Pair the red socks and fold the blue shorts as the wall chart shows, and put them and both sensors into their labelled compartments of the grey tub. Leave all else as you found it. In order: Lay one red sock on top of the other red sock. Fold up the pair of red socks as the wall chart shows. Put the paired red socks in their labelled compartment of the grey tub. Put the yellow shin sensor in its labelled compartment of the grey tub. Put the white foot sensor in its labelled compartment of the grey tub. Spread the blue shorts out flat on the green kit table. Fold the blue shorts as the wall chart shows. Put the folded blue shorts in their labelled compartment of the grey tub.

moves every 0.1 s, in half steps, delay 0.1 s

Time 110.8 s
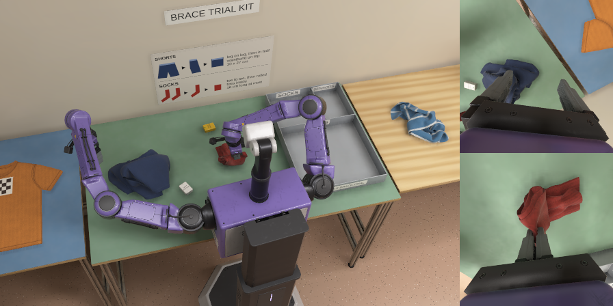C554 R515926559512599511480492598008e584834547 L368891532500600500421500561092e400868461

R483486537479480489500
R485488533483482492500
R488492526486486492500
hold
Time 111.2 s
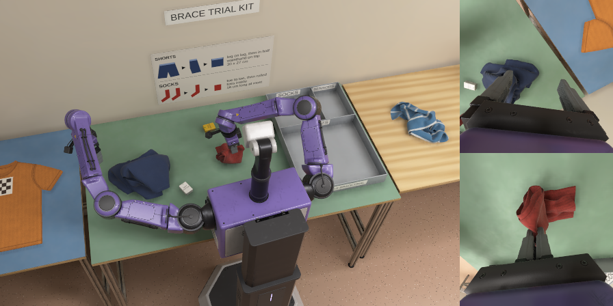C554 R512924564517599501469504595008e579837549 L368891532500600500421500561092e400868461

hold
R498498501
R500498500
hold
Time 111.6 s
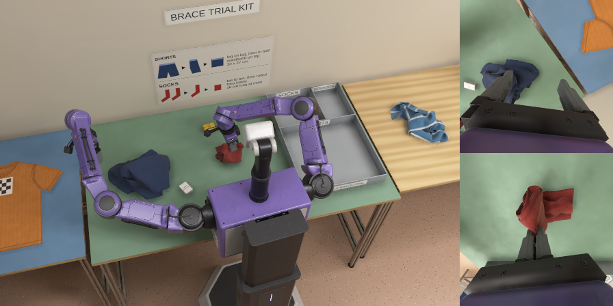C554 R511923566519598499467507594008e577838549 L368891532500600500421500561092e400868461

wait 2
R497500507496494500500
R492502514490490499500
R489504524485486498500
R485508528482484497500
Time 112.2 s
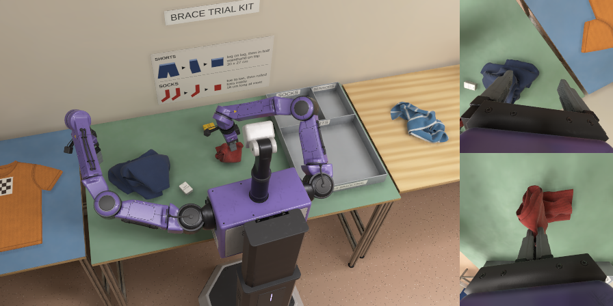C554 R511923567519598498465509593008e577839549 L368891532500600500421500561092e400868461

R482510532480480498500
R482510532478480499500
R484512531478480499500
R485512528478482499500
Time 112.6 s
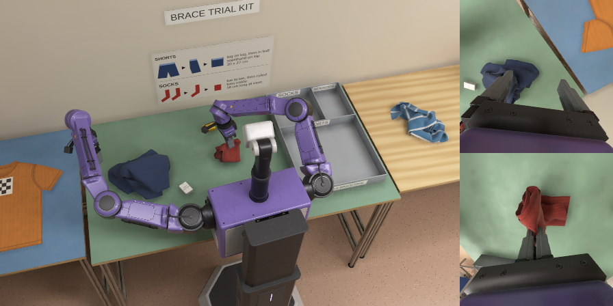C554 R508924572521597489456519588008e572844551 L368891532500600500421500561092e400868461

R485516526480482498500
R486520523480482498500
R485526521480484498500
R486530518481484500500
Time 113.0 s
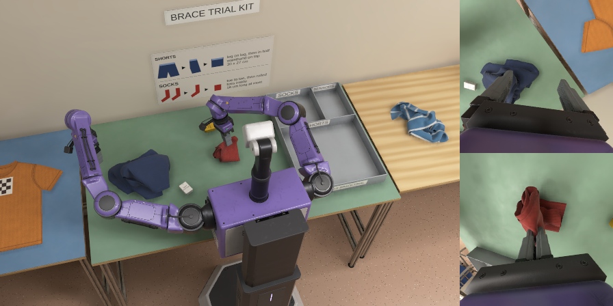C554 R506927576523595480448530580008e566850553 L368891532500600500421500561092e400868461

R487534517483486499500
R488532515486486500500
R491528512488490500500
R494520509493492500510
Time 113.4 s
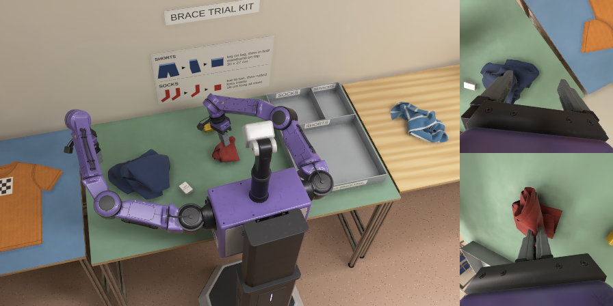C554 R503932579525592472442538572008e559858553 L368891532500600500421500561092e400868461

R496510505494496499505
hold
hold
R501500502500500500514
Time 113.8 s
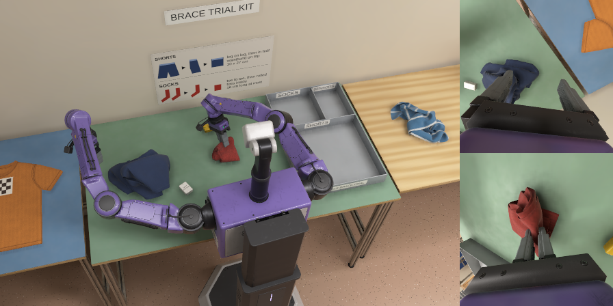C554 R502934580527591469440541569014e555862552 L368891532500600500421500561092e400868461

R503498501
R501496502500500500515
R498490501
R497484502
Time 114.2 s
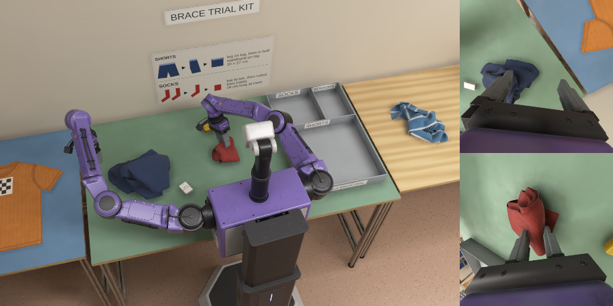C554 R503934580527591469440541569030e555862552 L368891532500600500421500561092e400868461

R494478506
R492472510
R489468512
R489466512500500500503
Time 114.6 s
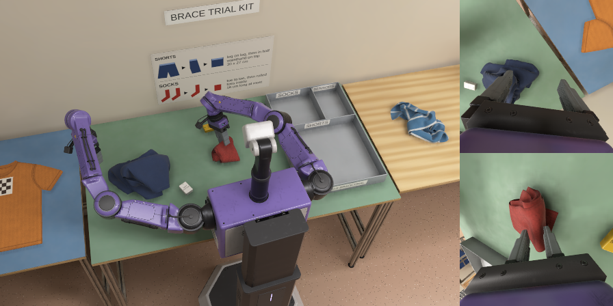C554 R502931581527591469440541569030e554862551 L368891532500600500421500561092e400868461

R490466511
R495470508501500502508
R499472503504502502500
R503476498509502506514
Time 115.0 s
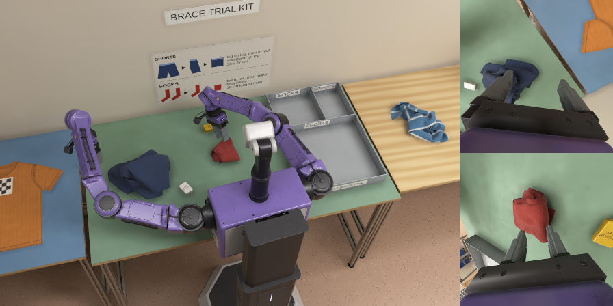C554 R500926583527591469440541569041e551862550 L368891532500600500421500561092e400868461

R508478490515506509500
R512478485521508515515
R513480480526512519500e592428511
R514480477529512524515e599430507
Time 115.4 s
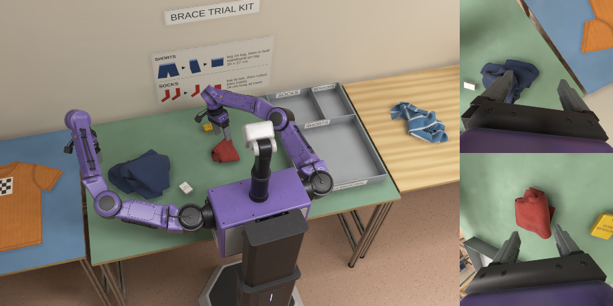C554 R501922582522594475440534573070e558854551 L368891532500600500421500561092e400868461

R516482476530512526500
R516482476529512524509
R515486479525512522500
R512488481521510518500
